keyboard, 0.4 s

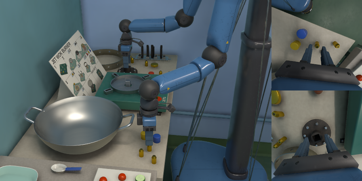R -66 805 1751, 0 100 -1, -16 -1 -99, 53. L 37 811 1048, 0 100 0, 1 0 -100, 31. Base. Camera 866, -1 49 87, 100 2 0

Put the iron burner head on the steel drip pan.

R> f1
